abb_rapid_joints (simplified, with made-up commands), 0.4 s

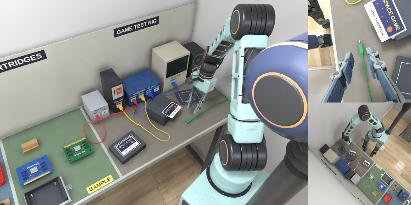R joints 44 31 0 114 14 44 -142, 353 -245 109, 1 22 -98, 100 -5 0, 30. Torso joints 437. Base. Camera -37 451 965, 46 -50 -73, -71 -70 3
MoveAbsJ [43.7,31.4,-0.1,114.2,13.9,43.7,-141.5], v10, fine, tool0;
g_MoveTo 29.8;
Set_torso [437.2];
Set_base [0.0,0.0,0.0];

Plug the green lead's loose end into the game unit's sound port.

MoveAbsJ [44.1,36.2,-0.8,113.7,16.8,39.9,-144.3], v100, fine, tool0;
